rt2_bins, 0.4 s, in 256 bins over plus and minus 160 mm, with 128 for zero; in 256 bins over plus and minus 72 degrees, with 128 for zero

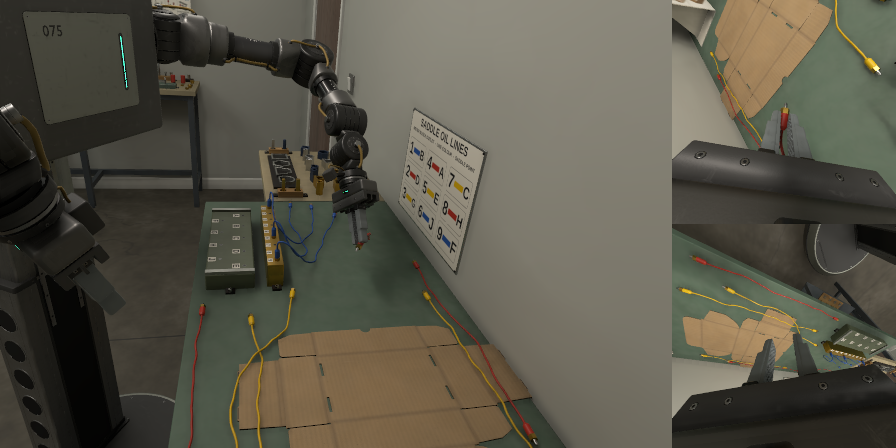R 442 -324 1188, 14 38 -91, -94 34 0, 26. L 603 211 1043, 37 -55 -75, -71 35 -61, 11. Base. Camera 791 -626 1496, -25 86 -44, 94 32 9

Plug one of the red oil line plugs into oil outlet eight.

0 128 128 128 128 128 128 195 91 123 148 147 108 84 255 128 128 128
